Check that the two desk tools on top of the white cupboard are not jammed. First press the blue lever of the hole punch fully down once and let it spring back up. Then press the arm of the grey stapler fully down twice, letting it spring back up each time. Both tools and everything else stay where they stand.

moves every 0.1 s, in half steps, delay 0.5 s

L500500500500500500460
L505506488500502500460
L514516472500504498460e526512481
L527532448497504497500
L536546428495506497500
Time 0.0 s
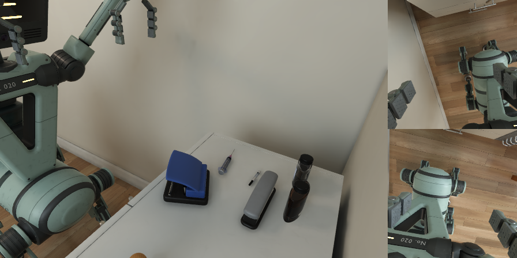C530 R396546378500600500448500415116e332507328 L463538434500600500448500415116e437507510

L541550414495510495460
L544552407496510493460e528504434
L544554407494510493460e525504430
L542554410494510493460e525510430
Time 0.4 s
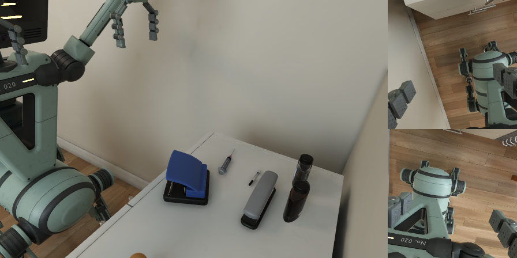C530 R396546378500600500448500415116e332507328 L465541430501600500446500416113e439508507

L543554412494510493460e524516429
L544552409494510493461e524520427
L544552407494510493500e523524423
L544552407494510493500e518528422
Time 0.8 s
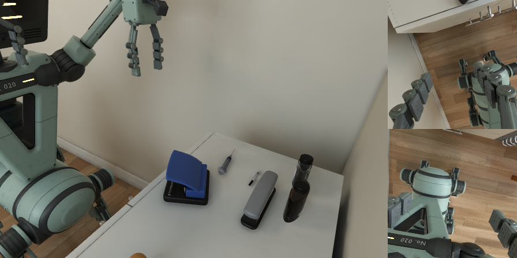C530 R396546379500600500448500415116e332507328 L474552411504600497441500419061e446510494

L544554409494510493500e517532422
L545552411494510493500e514536421
L537544423495508495500e509534432
L527534442495506495500e505528450
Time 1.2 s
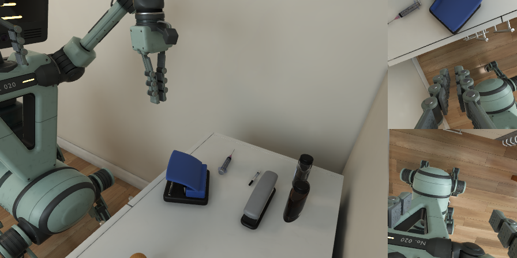C530 R396546378500600500448500415116e332507328 L483564391508600494435500424003e451513478

L516520465
L507506486497502497500
hold
hold
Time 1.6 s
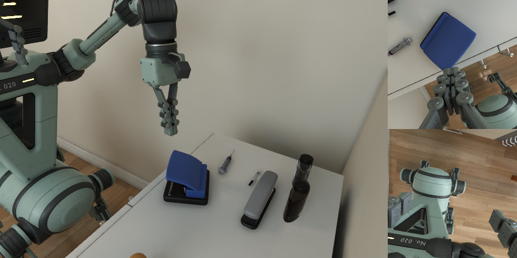C530 R396546378500600500448500415116e332507328 L492575372510599490430500429000e455520459

L500504502
L502522500
L502542500
L500554500
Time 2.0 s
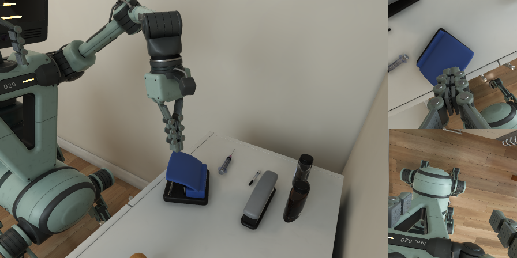C530 R396546378500600500448500415116e332507328 L495579366512599488428500431000e456525452

L498556500
L494550499
L492548500e505508503
L492556502e506510501
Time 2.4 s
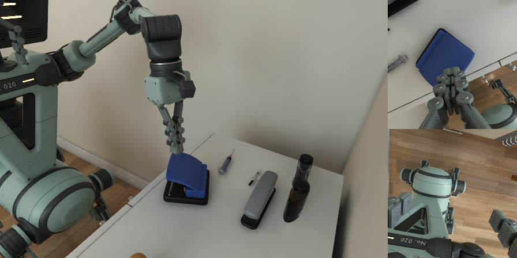C530 R396546379500600500448500415116e332507328 L495582366512598487428500431000e456525452

L496558501e508514498
L500552500
hold
hold
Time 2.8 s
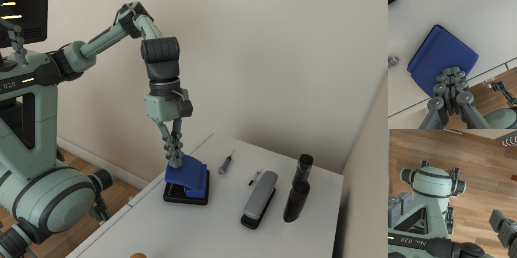C530 R396545379501600500448500415116e332507328 L494591366513598487428500431000e459528454

L504528499
L506508501
L510476500
L516450498
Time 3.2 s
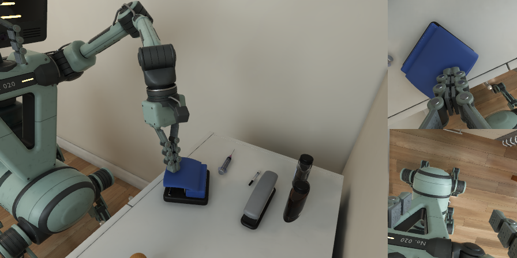C530 R395545379501600500448500415116e332507328 L493594366514598486428500431000e459528455

L531436499497498497500
L553430498491494490500
L576456500488492484500e498494499
L594490498485492481500e507506503
